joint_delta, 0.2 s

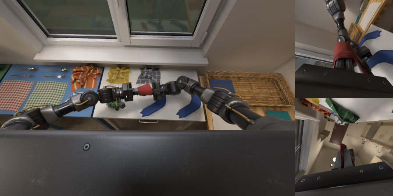R joints 39 14 -66 52 -48 46 -27, 461 39 949, -14 99 -5, -81 -14 -58, 4. L joints 27 36 -65 101 -15 17 130, 432 9 1039, 19 -98 -7, -10 5 -99, 4. Torso joints 929. Base. Head 0 64. Camera 112 0 1604, 43 0 -90, 0 -100 0

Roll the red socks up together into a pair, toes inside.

R511501479504534510436501 L485499509497499500540501 B500500500
